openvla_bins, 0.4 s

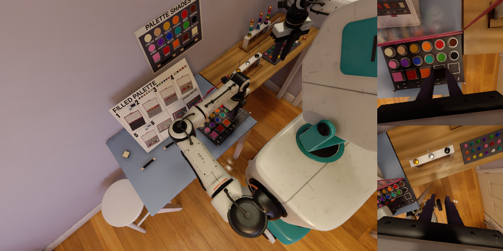R 406 -305 781, 13 43 89, 97 -26 -2, 30. L 232 -60 899, 13 42 90, 71 -67 21, 31. Base. Camera 857, -13 -42 -90

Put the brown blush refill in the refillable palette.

128 128 128 128 128 128 59 128 131 134 128 128 128 51 128 128 128
